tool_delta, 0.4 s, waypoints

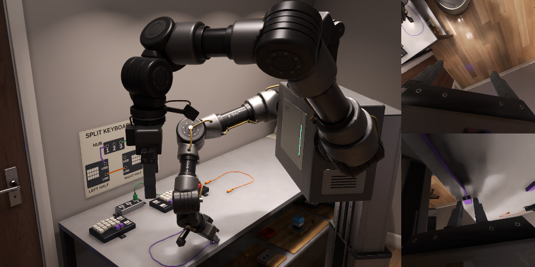R 44 796 1216, 44 76 47, -73 0 68, 24. L -100 322 705, 0 100 0, 8 0 -100, 110. Base. Camera 816, 0 30 95, 100 0 0

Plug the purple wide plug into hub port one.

R503500503500500500476 L500500500
